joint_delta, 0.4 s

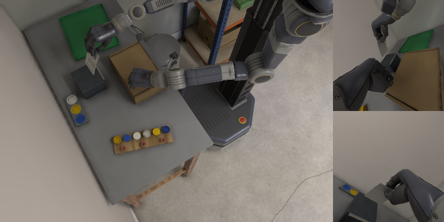R joints -60 -1 70 86 49 -13 -49, 575 -247 1017, 64 0 -77, 77 1 64, 0, tips 15 42 122, 21 53 125, 4 54 124, -12 52 120, -28 52 110. L joints -33 10 8 73 36 -37 -41, 471 -86 934, 14 -29 -95, -65 69 -31, 0, tips 15 -41 124, 21 -51 125, 4 -49 125, -12 -51 122, -27 -53 110. Torso joints 789. Base. Camera 657 458 2026, -18 -31 -93, -85 53 -1

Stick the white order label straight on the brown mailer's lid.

R528500472501498500502500t501505499i499493497m500496498 L501500499491508507491500t501497499i499503499m500501500r500500500l500500500 T505
